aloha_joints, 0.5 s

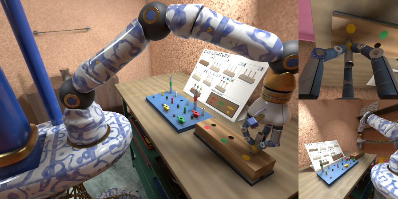R joints 20 48 -30 69 26 69 -122, 525 -333 109, 2 4 -100, 33 94 4, 11, tips 0 -12 146, 12 7 146, -13 7 146. Torso joints 527. Base. Camera 102 -544 456, 33 83 -45, 92 -40 -6
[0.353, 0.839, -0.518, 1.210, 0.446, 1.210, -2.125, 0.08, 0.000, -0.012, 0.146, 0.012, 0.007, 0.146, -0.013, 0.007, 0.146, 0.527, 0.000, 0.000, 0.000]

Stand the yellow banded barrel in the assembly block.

[0.354, 0.841, -0.517, 1.211, 0.446, 1.207, -2.125, 0.11, 0.000, -0.015, 0.146, 0.014, 0.008, 0.146, -0.014, 0.007, 0.146, 0.527, 0.000, 0.000, 0.000]
